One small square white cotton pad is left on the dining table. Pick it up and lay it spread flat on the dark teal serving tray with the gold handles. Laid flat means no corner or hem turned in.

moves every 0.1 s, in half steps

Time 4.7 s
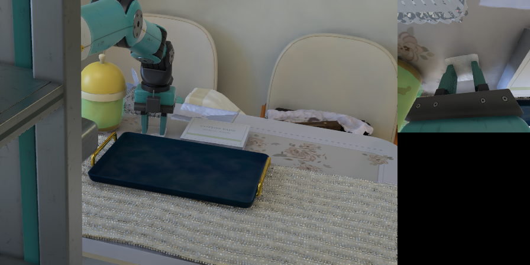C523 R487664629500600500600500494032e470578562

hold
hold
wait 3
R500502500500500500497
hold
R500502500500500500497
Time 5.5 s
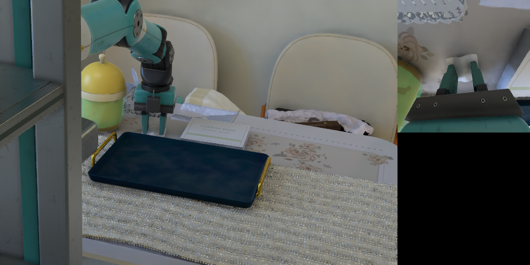C523 R487664629500600500600500494027e470578562

hold
R500502500500500500497
hold
R501502498500500500497
hold
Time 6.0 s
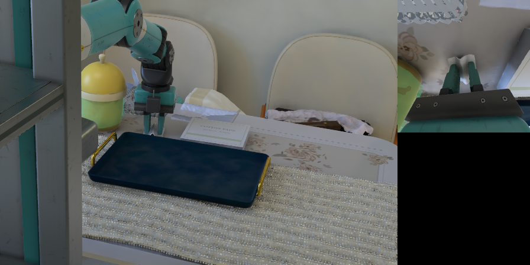C523 R488664629500600500600500494021e470578562

R498502499500500500497
hold
R498502499500500500497
hold
R500502500500500500497
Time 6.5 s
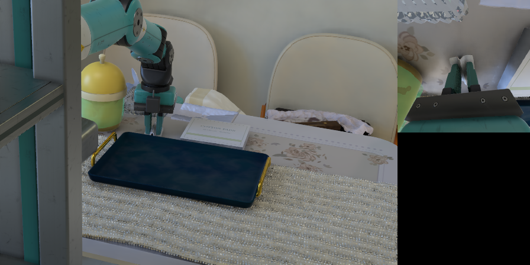C523 R487664629500600500600500494015e470578562

hold
R501502498500500500497
hold
R500502500500500500497
hold
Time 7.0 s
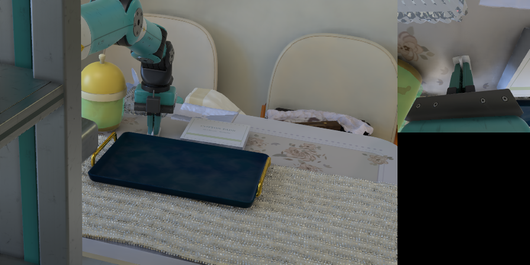C523 R487664628500600500600500494003e470578562

hold
hold
R501480494
R505458482
R514438458500500500500
R521438432
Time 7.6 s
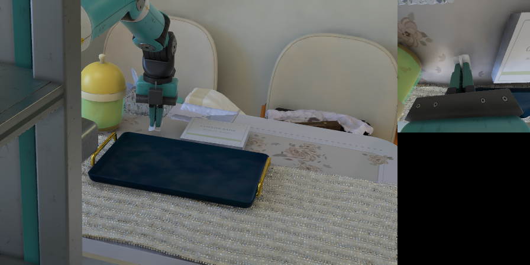C523 R489655622500600500600500494003e471565561

R527444412
R530460403
R532472395
R531484396
R533494393
